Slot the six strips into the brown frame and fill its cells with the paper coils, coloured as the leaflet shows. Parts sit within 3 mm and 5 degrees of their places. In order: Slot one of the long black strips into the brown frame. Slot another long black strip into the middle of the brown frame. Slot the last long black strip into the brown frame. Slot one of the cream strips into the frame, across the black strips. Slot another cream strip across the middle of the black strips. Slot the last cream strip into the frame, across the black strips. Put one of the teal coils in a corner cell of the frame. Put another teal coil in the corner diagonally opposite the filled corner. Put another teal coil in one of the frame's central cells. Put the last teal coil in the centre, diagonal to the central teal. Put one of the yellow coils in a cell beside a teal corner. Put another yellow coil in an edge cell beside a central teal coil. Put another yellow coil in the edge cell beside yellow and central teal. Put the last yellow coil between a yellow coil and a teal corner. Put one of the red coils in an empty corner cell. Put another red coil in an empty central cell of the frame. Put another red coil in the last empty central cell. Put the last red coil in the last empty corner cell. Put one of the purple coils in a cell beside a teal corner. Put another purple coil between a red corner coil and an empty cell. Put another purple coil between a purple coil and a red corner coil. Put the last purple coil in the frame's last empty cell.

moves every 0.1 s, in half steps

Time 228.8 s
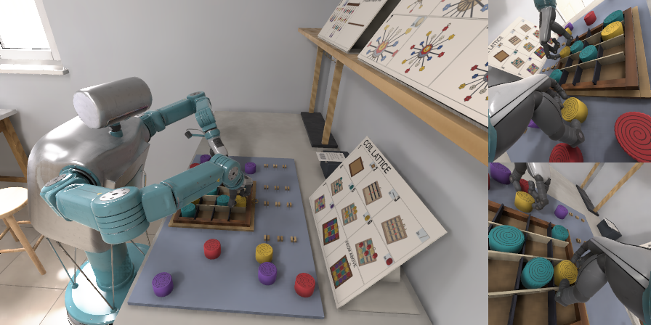C531 R497646426494600504562500578025t516519607i517574608m506545563e438594351 L476647478500600500434500575032t515486609i515420610m506456574e443604568

hold
Rt501505499i500495499 L500500500498502500500t501497498i501502498
R500500500500498500500t500502500i500498500 Lt501492498i501508498
Rt500499500i500501500 Lt501497500i500501500
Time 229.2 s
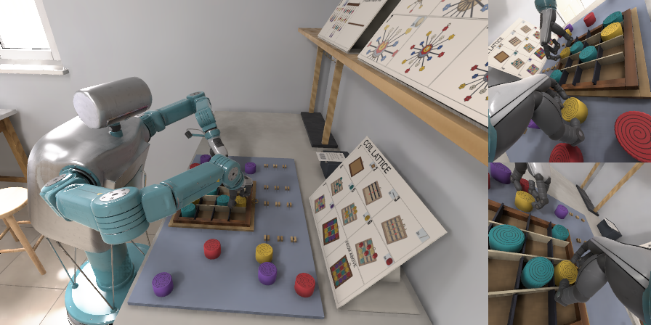C531 R497646426495600504562500578025t516519607i517573608m506545563e438594351 L476647478500600499435501576027t516483607i516424608m506456574e443605568

Rt499498500i500502500 Lt501496499i501504499m500500499
Ri500503500 L500500500i501504498m500500497
R501496496t500497501i500504500m500500501 Lt500496498
R506474483498502500500t500497502i499505502m500499505 Lm500500497
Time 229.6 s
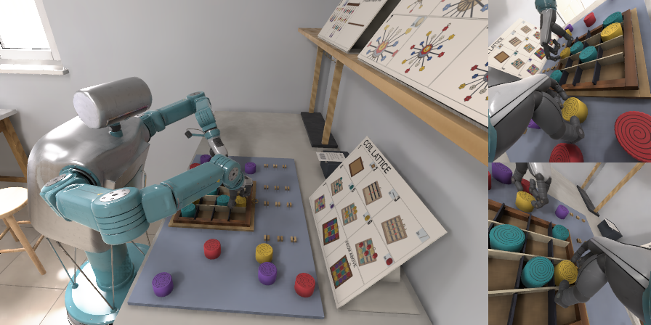C531 R497646426494600504562500579029t516516607i517577608m506545563e438594351 L476647478500600499435501576025t516481607i517425607m506456572e443605568

R513452464499504498500m500498507e486480491 L498494500t500496499i500504499m500500497
R519460435499508498500m500499507e475486476 L495468495t500495499m500500497
R528480408499510498500m500500506e475504467 L492438484i500505499m500500497
R532494397499510498500e473512465 L479432456
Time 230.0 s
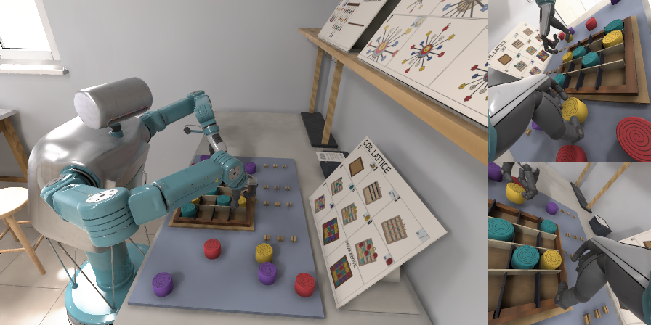C531 R501638413496600503566500575032t516514609i516580610m506543572e433592347 L475641477500600499435501576025t516481607i516425607m506456568e444602567

R533500395497510497500 L465444432t501494499i501506499m500500497
R533500395497512497500 L456468416
R533500393497512497500 L450486406i501506498m500500497e545458412
R535502395497510497500 L449500404e541460405
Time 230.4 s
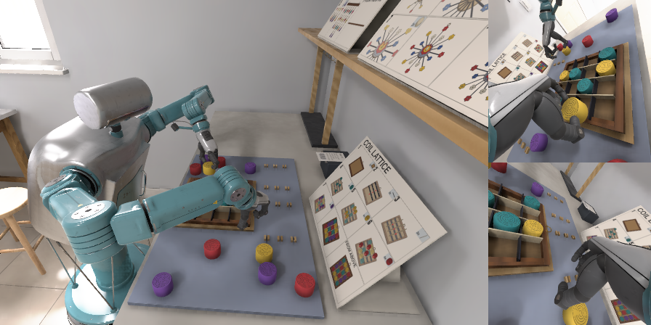C531 R508638391499600502571500570032t516514609i516580610m506543574e429596341 L466633460500600500435500576025t517481607i516426608m506456565e453593552

R533508401497510497500 L450506408500498502500e535466403
R524524425497508497500 L460514425t500494498m500499499e525476420
R515536452497506497500 L472520446e518492441
R507528477498504500500 L484516472
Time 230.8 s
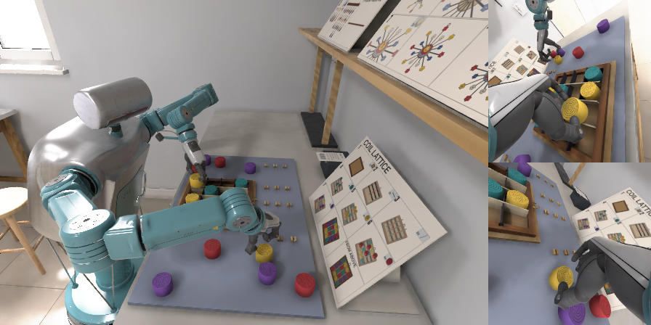C531 R514643375500600500575500566032t516514609i516580610m506543574e428599339 L458635444499600500434500575025t517481607i516426608m506456563e458587535

hold
hold
hold
R503502503 L501510502
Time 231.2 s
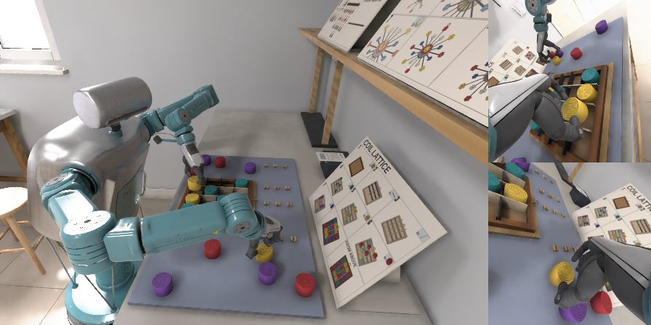C531 R514644374500600500576500565032t516514609i516580610m506543574e428600339 L457636443499600499434500575025t517481607i516425608m506455563e459588533

R505506503 L503520503
R503510503 L503528503
R502512500 L502532500
R500512500 L500534500
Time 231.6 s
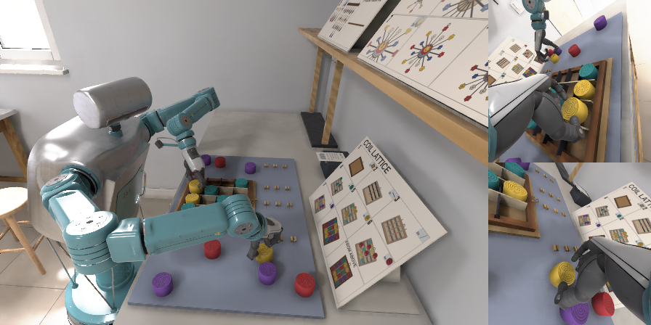C531 R515646374500600500576500565032t516514609i516580610m506543574e429601339 L457642443499600499434500575025t517481607i516425608m506455563e460591534

R500510500 L500530500
L500518500
hold
hold
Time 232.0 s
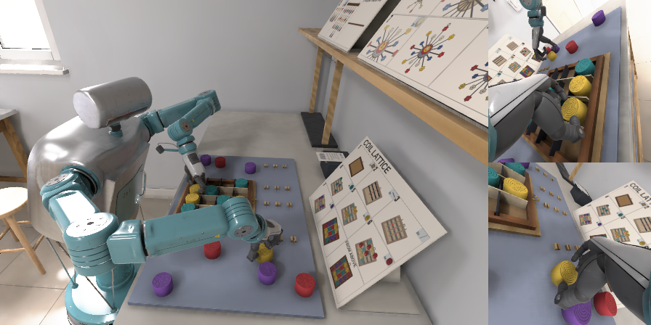C531 R515647374500600500576500565032t516514609i516580610m506543574e429601339 L457646443499600499434500575025t517481607i516425608m506455563e461593533

R498502500500498500500t500503498i500497498 L500500500500502500500t500496499i501505498
Rt501508497i501492497 Lt500499500i500502500
R500502500500498500500t500503500i500499500 L500500500500502500500t500501500i500499500
Rt500504499i500496499m500500499 Li500498500
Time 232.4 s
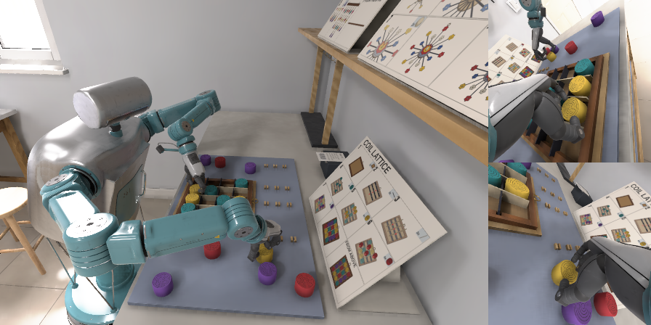C531 R515647374500600500575500566026t516519608i516576609m506543574e429601339 L457646443500600499435500576026t517481607i516425608m506455563e461593534

R500502500t500503499i500496499m500500497 Lt499502500i500497500
L500498502500502500500t500503501i500497500
Rt501503499m500500497 L497476514500510500500t499504502i499496502m500501505
R500496500t501504499m500500497 L496456528500522500500m500502507
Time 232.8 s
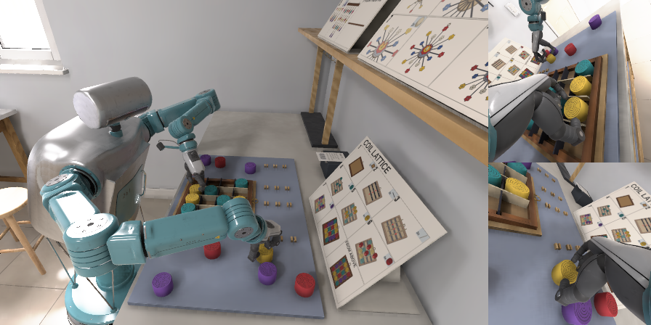C531 R515647374500600500575500566024t516519607i516575608m506543570e429601339 L457643445499600499439500579031t516485608i516421609m506456566e460593535

R500468502t500504499 L490460551500538500500m500501507
R498440508m500501498 L488478569500552500500m500500506
R492432533t500504499i501495499m500501498 L486492579500556500500e459534595
R484440560e499460512 L485498581502558500500e455532586
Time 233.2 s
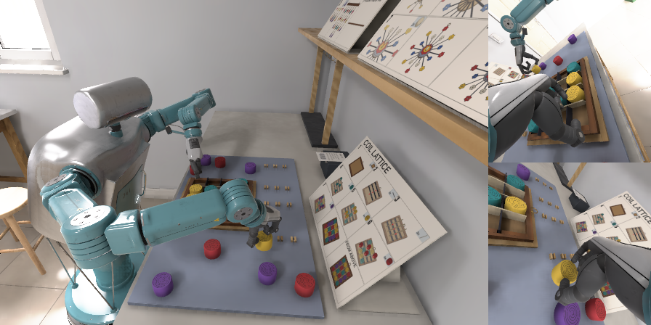C531 R513636379500600500575500566025t516520607i516575608m506544567e429598340 L454638459500600499471500596032t515486609i515420610m506457573e453597553

R479464581t500506499i501494498m500500497e503462515 L485500581502558500500m500500501
R476486595 L485500581500558500500
R474500601 L485506581502558500500
R474502603m500501498 L486512577502556500500
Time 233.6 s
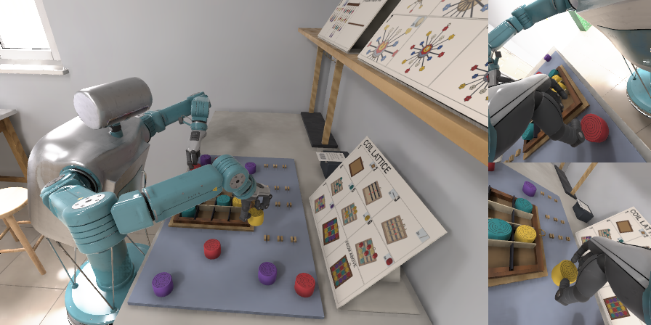C531 R508633399500600500575500566025t516520607i516574608m506544564e430591343 L451639476501600500513500599032t515486609i515420610m506457574e444605567

R474500603e517476531 L490524559501546502500
R474500603e518470537 L493534537501532502500
R474500601e521472542 L496526518502518500500
R474502601e524476547 L499512506
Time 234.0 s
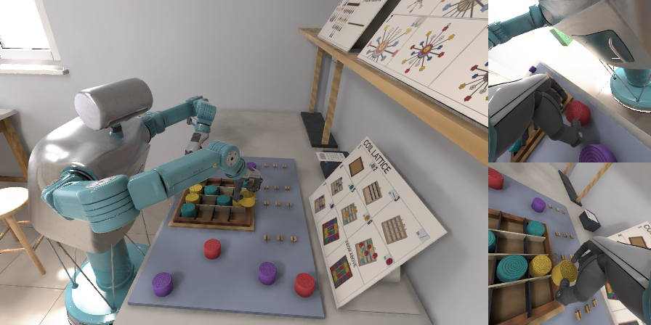C531 R503633420500600499575500566025t516520607i516574608m506545563e434586351 L450644483500600500533500594032t515486609i515420610m506457574e440610572

R474500601e523472553
R473504596
R480516575
R488522551
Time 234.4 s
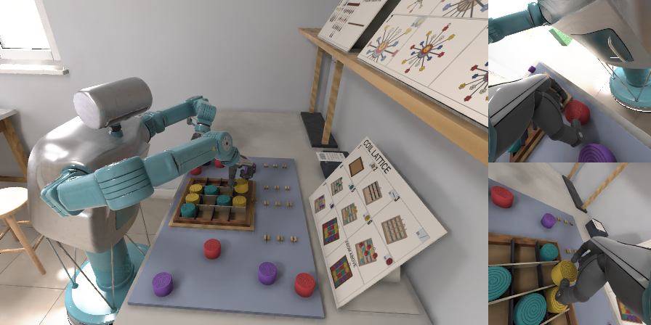C531 R498635438500600499575500566025t516520607i516574608m506545563e439581362 L450644483500600500533500594032t515486609i515420610m506457574e440610571

R494518525
R496508509
hold
hold
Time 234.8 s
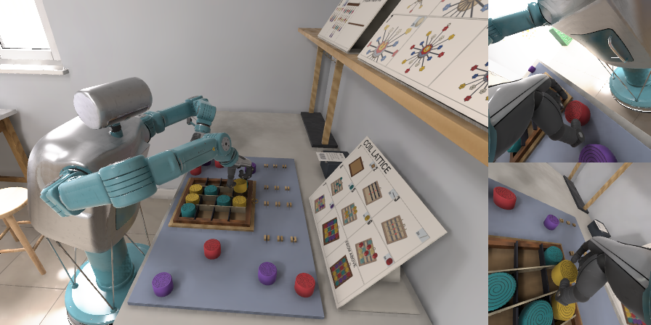C531 R497637440500600500575500566025t516520607i516574608m506545563e440581363 L450644483500600500533500594032t515486609i515420610m506457574e440610571

R503506497503502503500 L502508500
R505514495505502503500 L504516501
R503524497503500503500 L504516501
R500530500 L502512500
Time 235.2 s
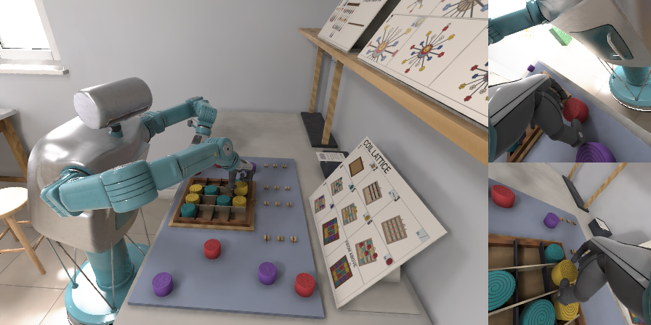C531 R498641440498600502575500566025t516520607i516574608m506545563e440584362 L450647483500600500533500594032t515486609i515420610m506457574e440611572

R500534500
R500532500e503506503
R500520500
hold
